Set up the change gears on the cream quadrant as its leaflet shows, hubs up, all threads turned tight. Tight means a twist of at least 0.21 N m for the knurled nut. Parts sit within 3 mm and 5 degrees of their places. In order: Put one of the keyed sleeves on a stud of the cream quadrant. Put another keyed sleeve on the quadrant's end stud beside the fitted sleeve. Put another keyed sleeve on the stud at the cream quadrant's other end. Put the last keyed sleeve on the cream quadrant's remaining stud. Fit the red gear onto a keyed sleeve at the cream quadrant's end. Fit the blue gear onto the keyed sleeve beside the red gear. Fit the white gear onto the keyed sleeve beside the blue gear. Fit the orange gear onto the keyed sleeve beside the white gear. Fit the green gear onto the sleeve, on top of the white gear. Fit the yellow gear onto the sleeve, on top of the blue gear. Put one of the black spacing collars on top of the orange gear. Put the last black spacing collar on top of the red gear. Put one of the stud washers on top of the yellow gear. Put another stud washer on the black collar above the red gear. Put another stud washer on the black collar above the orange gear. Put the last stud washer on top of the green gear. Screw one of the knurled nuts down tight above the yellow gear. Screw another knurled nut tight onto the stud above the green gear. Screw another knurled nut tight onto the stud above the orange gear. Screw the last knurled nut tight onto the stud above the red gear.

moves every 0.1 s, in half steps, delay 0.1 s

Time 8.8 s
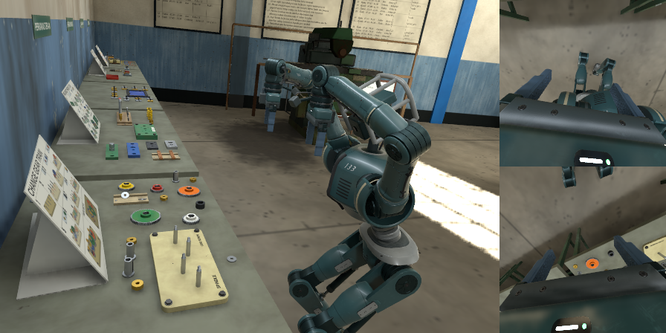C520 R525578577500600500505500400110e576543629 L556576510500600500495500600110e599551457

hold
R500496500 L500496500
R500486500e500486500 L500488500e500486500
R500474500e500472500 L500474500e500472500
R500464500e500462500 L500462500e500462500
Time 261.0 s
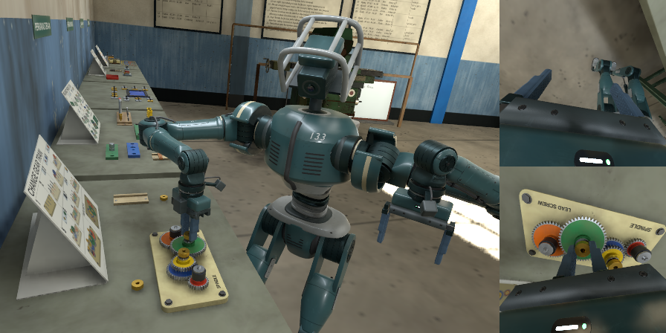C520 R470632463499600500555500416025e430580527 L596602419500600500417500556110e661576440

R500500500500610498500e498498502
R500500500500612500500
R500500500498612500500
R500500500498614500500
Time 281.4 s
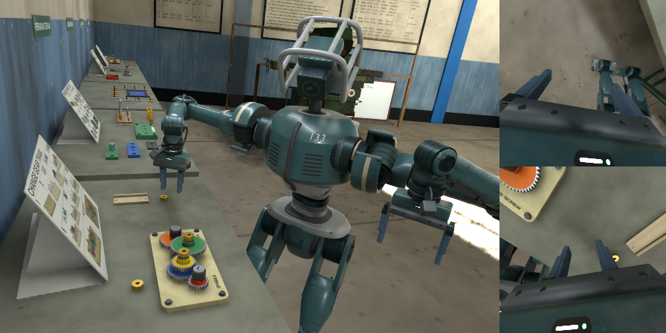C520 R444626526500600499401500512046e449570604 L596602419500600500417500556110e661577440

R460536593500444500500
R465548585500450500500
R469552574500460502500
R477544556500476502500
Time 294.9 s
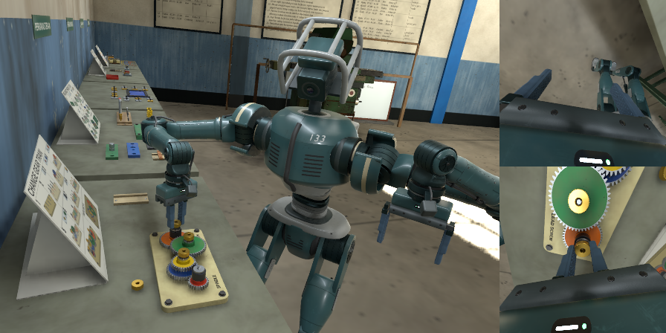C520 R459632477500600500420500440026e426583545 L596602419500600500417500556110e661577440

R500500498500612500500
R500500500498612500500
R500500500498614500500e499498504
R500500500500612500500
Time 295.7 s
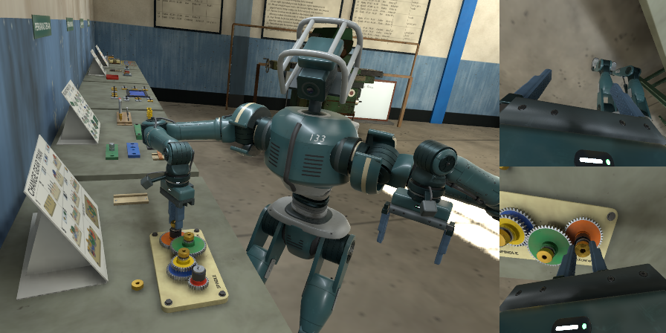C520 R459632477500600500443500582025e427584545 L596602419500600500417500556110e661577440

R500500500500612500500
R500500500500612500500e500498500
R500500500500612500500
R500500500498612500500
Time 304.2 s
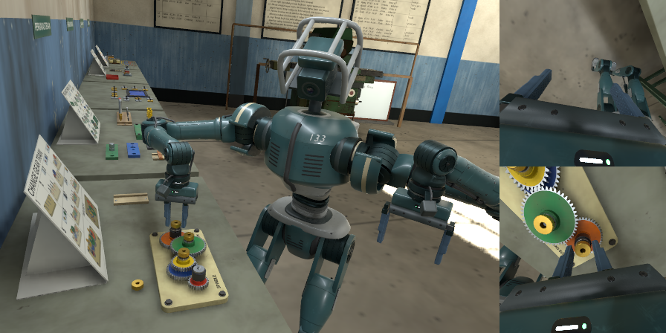C520 R459633477500600499402500481035e426583545 L596602419500600500417500556110e661577440

R500500500500388500500
R500500500500388500500
R500500500500388500500
R500500500500388500500e498492502
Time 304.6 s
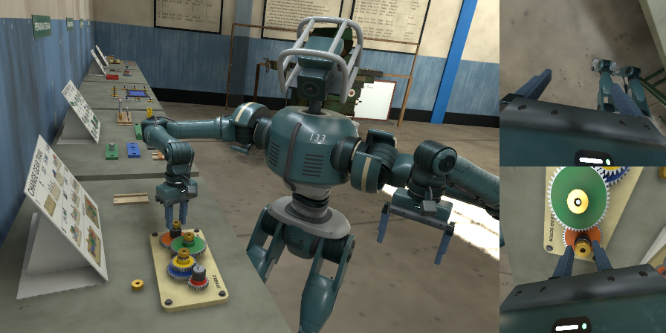C520 R459633477500600499450499413035e426583546 L596602419500600500417500556110e661577440

R500500500500388500500
R500500500500388500500
R500500500500388500500
R500500500500388500500
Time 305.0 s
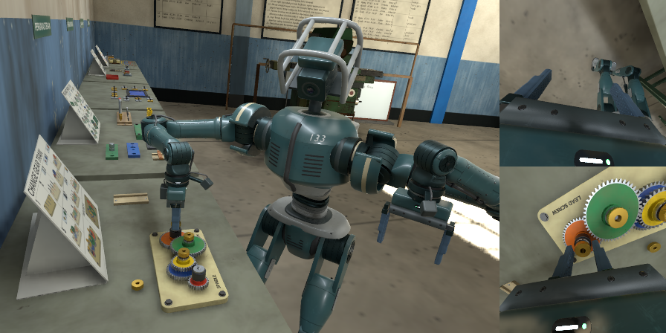C520 R459633477500600499533499406035e426582546 L596602419500600500417500556110e661577440

R500500500500406502480
R500500500500448502500
R500500500502486500500
hold
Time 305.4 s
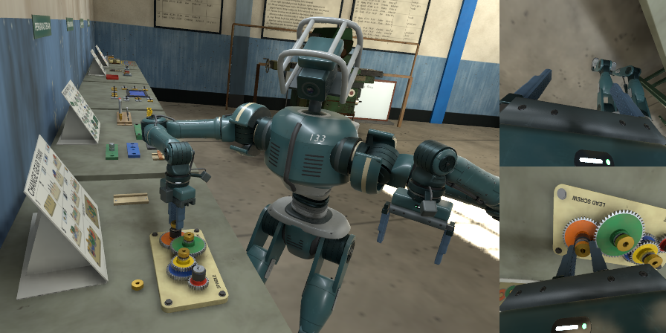C520 R459633477500600499570500429026e426582546 L596602419500600500417500556110e661577440

hold
hold
R500500498500518500500
R500500498500562500500e500492498
R500500498500598500500
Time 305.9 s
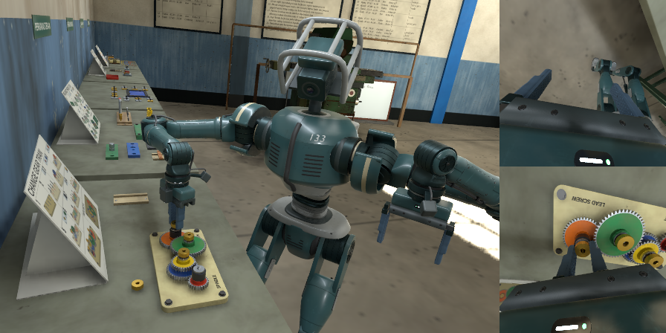C520 R459633477500600500561500421025e426581545 L596602419500600500417500556110e661577440

R500500500500610500500
R500500500500612500500
R500500500500612500500
R500500500500612500500
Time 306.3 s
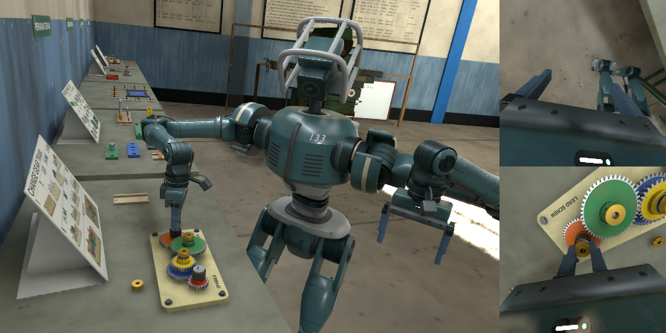C520 R459633477500600500482500402025e426582545 L596602419500600500417500556110e661577440

R500500500500610500500
R500500500498614500500
R500500500498612500500e502498498
R500500500500612500500
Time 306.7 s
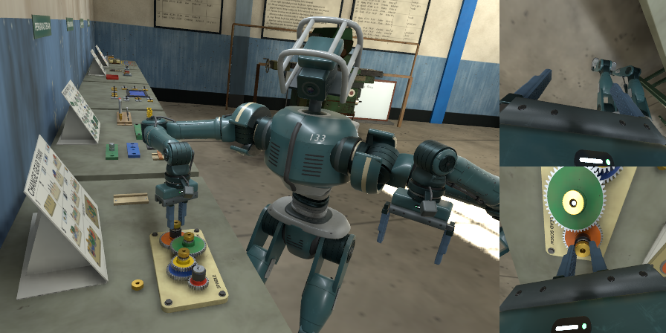C520 R459633477500600499414500449025e426583545 L596602419500600500417500556110e661577440

R500500500500612500500
R500500500500612500500
R500500500500612500500
R500500500500612500500
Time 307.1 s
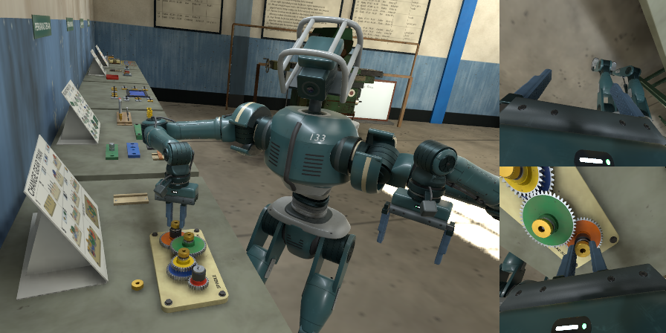C520 R459633477500600500402500522025e427584545 L596602419500600500417500556110e661577440

R500500500500614500500e500496498
R500500500500612500500
R500500500500612500500
R500500500500612500500
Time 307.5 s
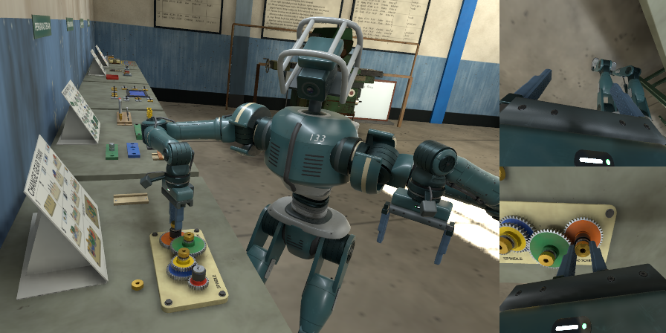C520 R459633477500600500462500592025e427584545 L596602419500600500417500556110e661577440

R500500500500612500500
R500500500500614500500
R500500500500612500500
R500500500500594500500
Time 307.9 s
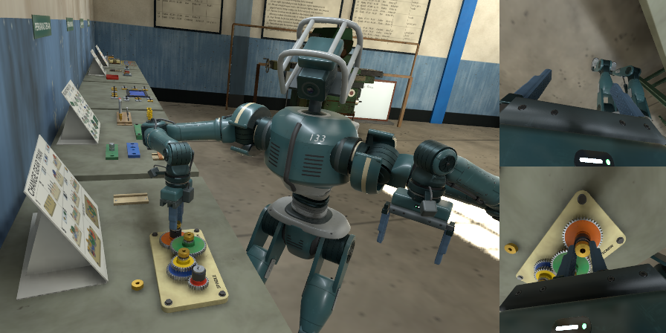C520 R459633477500600500535500594025e427585545 L596602419500600500417500556110e661577440

R500500500500550500500
hold
R500500500500502500500
hold
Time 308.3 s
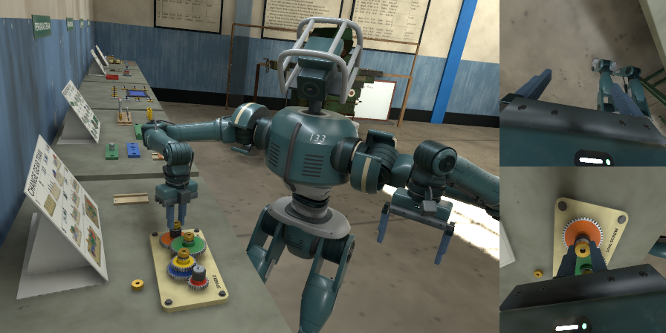C520 R459633477500600500572500570025e427586545 L596602419500600500417500556110e661577440

hold
R500500500500500500510
hold
hold
hold
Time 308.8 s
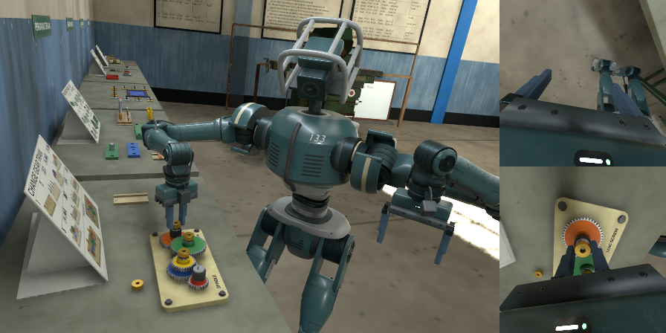C520 R459633477500600500572500570035e427586545 L596602419500600500417500556110e661577440

R500500500500482500500
R500500500500438500500e500490498
R500500500500402500500
R500500498500390500500
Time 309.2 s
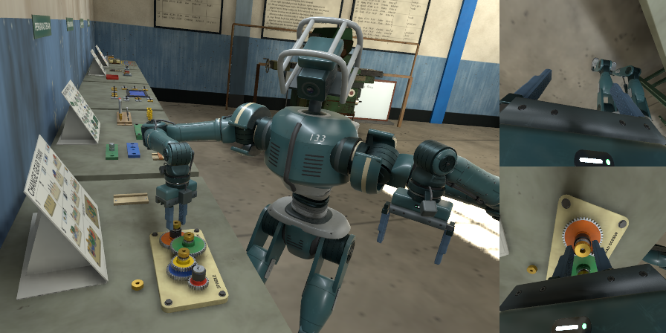C520 R459633477500600500546500589035e427585545 L596602419500600500417500556110e661577440

R500500500500388500500
R500500500500388500500
R500500500500388500500
R500500500500386500500
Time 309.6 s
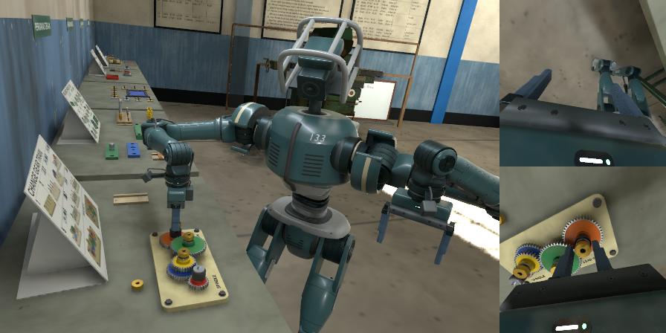C520 R459633477500600500464500593035e427585545 L596602419500600500417500556110e661577440

R500500500500386500500e500490498
R500500500500388500500
R500500500500388500500
R500500500500388500500
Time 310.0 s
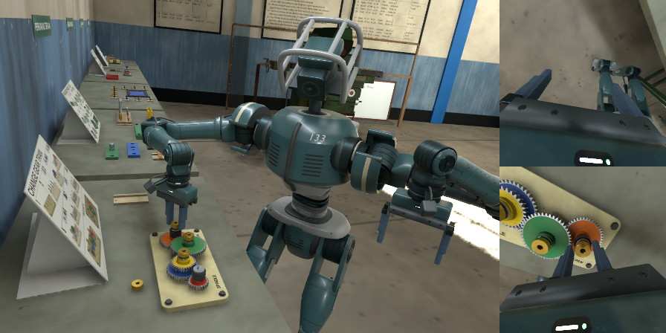C520 R459633477500600500406500534035e426583545 L596602419500600500417500556110e661577440

R500500500500388500500
R500500500500388500500
R500500500500388500500
R500500500500390500500e498490502
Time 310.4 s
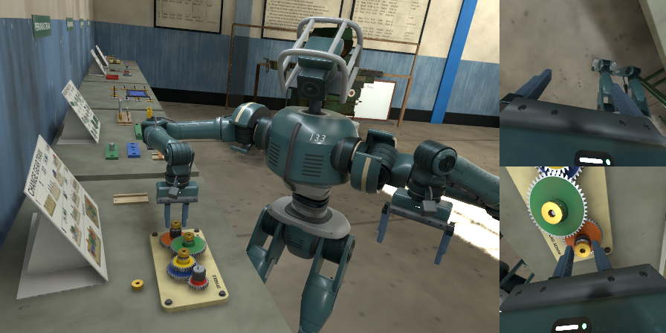C520 R459633477500600500413500451035e426583545 L596602419500600500417500556110e661577440

R500500500500388500500
R500498500500388500500
R500500500500388500500
R500500500500388500500
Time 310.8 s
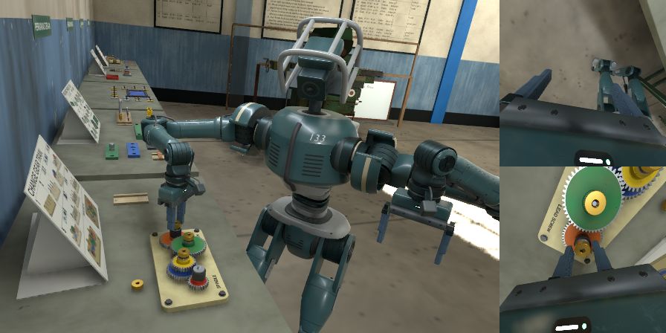C520 R459633477500600499479499402035e426582546 L596602419500600500417500556110e661577440

R500500500502386500500
R500500500502388500500
R500500500500406500480e500490498
R500500500500448500500
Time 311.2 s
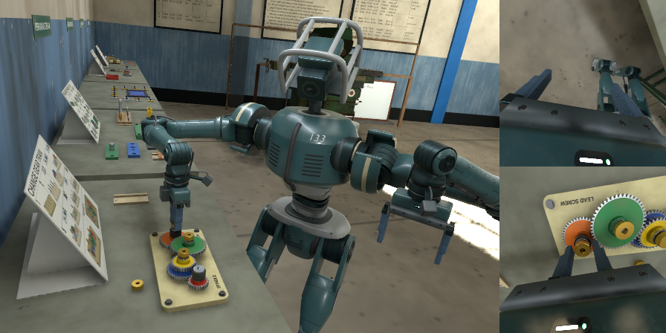C520 R459633477500600500559500420035e426581545 L596602419500600500417500556110e661577440

hold
hold
hold
hold
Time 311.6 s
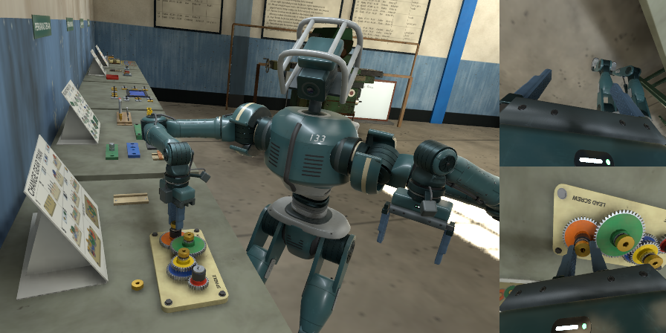C520 R459633477500600500570500428025e426581545 L596602419500600500417500556110e661577440

R500500500500518500500
R500500500500562500500
R500500500500598500500
R500500500500610500500
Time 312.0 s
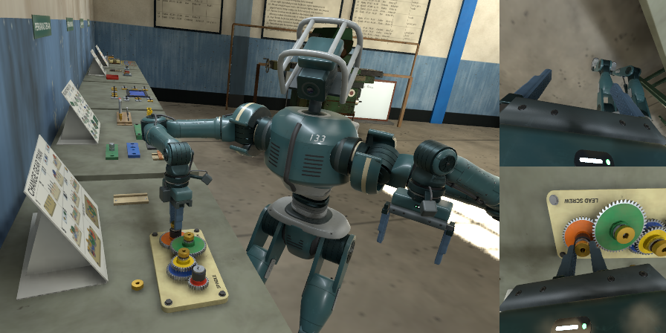C520 R459633477500600500535500406025e426581545 L596602419500600500417500556110e661577440

R500500500500612500500
R500500500500612500500
R500500500500612500500
R500500500500612500500
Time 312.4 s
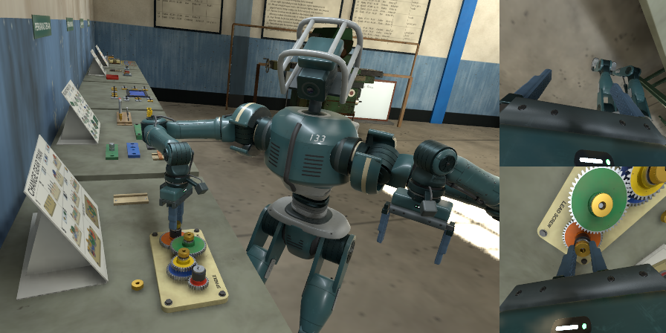C520 R459633477500600500452500412025e426583545 L596602419500600500417500556110e661577440

R500500498500614500500e500500500
R500500498500614500500
R500500498500612500500
R500500498500612500500
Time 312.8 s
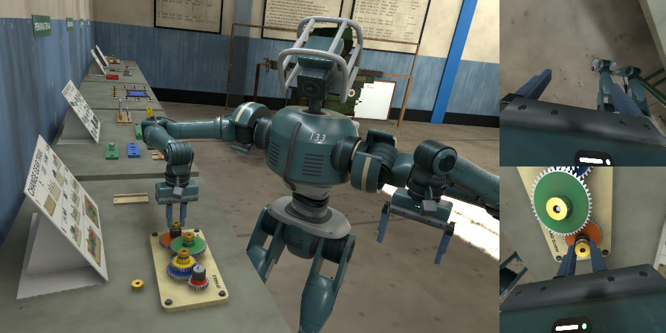C520 R459633477500600500402500479025e426583545 L596602419500600500417500556110e661577440

R500500498500612500500e500498498
R500500498500612502500
R500500498500612502500
R500500498500612500500
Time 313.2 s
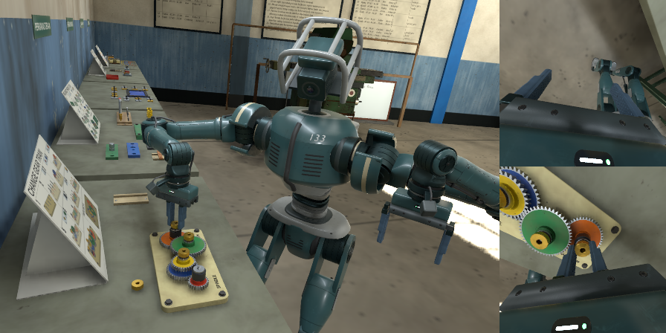C520 R459633477500600500414500551025e426583545 L596602419500600500417500556110e661577440

R500500498500612500500
R500500498500612502500
R498500498500614502500
R498500500500612500500e500496500
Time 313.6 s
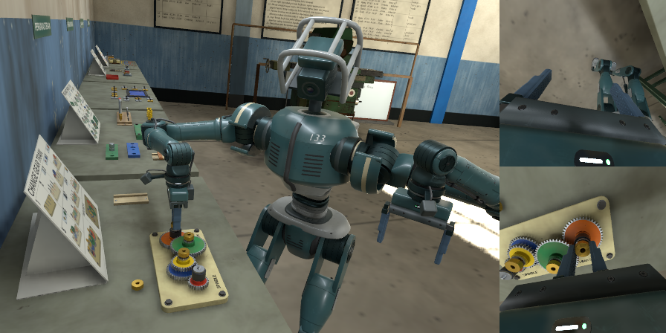C520 R459633477500600500493500600025e427585545 L596602419500600500417500556110e661577440

R498500500500612500500
R498500500500614500500
R500500500500594500500
R500500500500550500500
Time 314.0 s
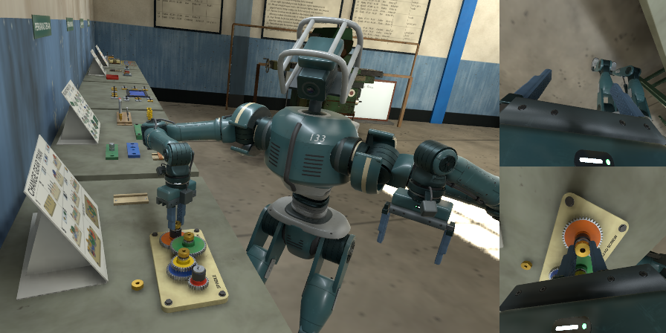C520 R459633477500600500561500579025e427585545 L596602419500600500417500556110e661577440

R500500500500516500500
hold
hold
R498500500500500500510
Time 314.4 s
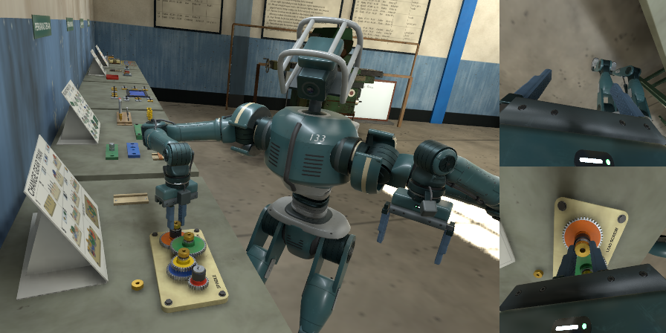C520 R459633477500600500572500570025e427586545 L596602419500600500417500556110e661577440

hold
R500500500
hold
R500500500500482500500
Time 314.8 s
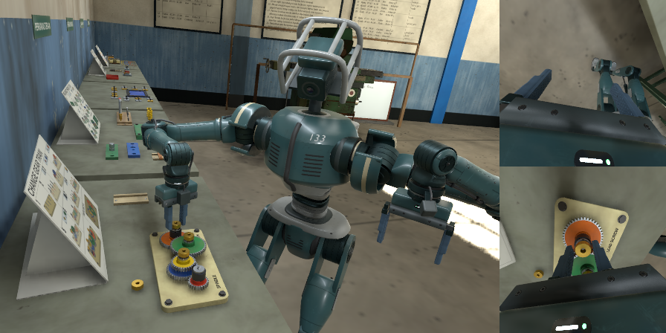C520 R459633477500600500572500569035e427586545 L596602419500600500417500556110e661577440

R500500500500442500500
R500500500500410500500
R500500500500400500500
R500500500500398500500
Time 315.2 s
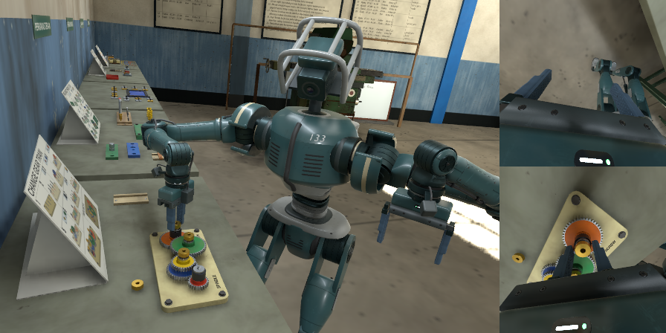C520 R459633477500600500521500598035e427585545 L596602419500600500417500556110e661577440

R500500500500398500500e500490498
R500500500500396500500
R500500500500398500500
R500500500500398500500
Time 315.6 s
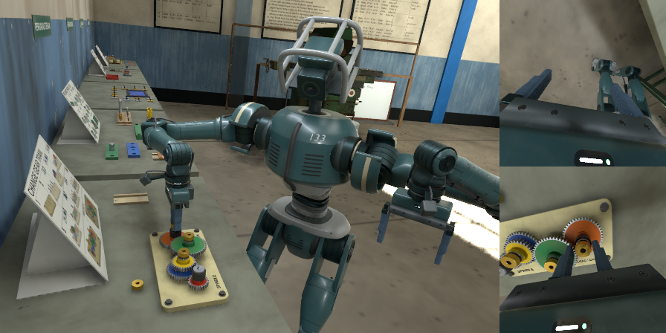C520 R459633477500600500455500589035e427584545 L596602419500600500417500556110e661577440

R500500500500398500500
R500500500500398500500
R500500500500398500500
R500500500500398500500e498492502
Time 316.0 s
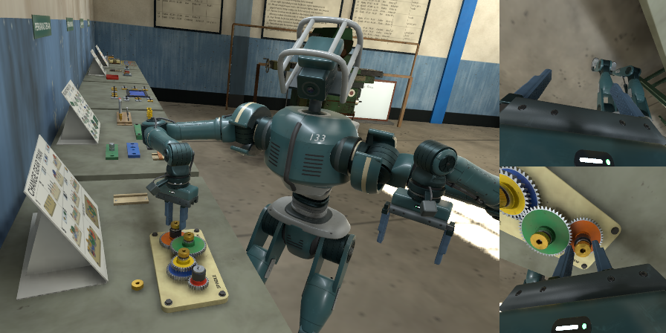C520 R459633477500600500402500522035e427584545 L596602419500600500417500556110e661577440

R500500500500396500500
R500500500500398500500
R500500500500396500500
R500500500500412500480
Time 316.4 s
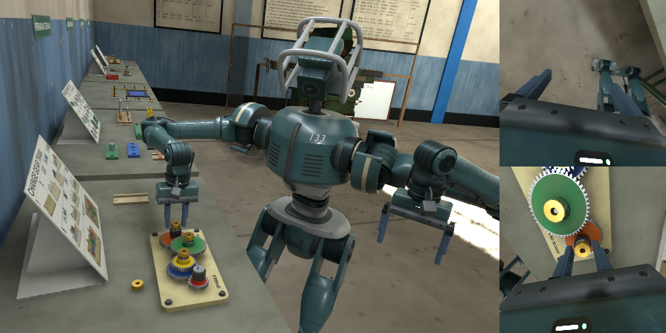C520 R459633477500600499416499446035e426583545 L596602419500600500417500556110e661577440

R500500500500454500500
hold
hold
R500500500500516500500
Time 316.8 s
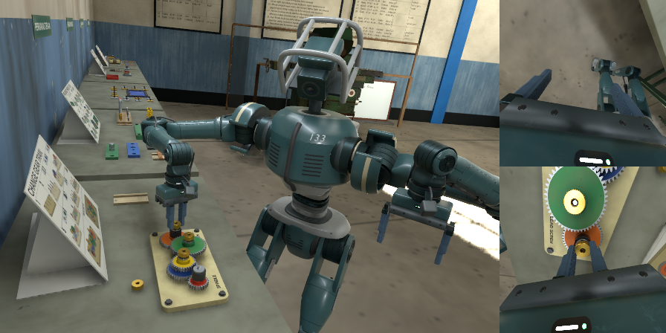C520 R459633477500600499429499430025e426583545 L596602419500600500417500556110e661577440

R500500500500556500500
R500500500500588500500e498498502
R500500500500596500500
R500500500500598500500
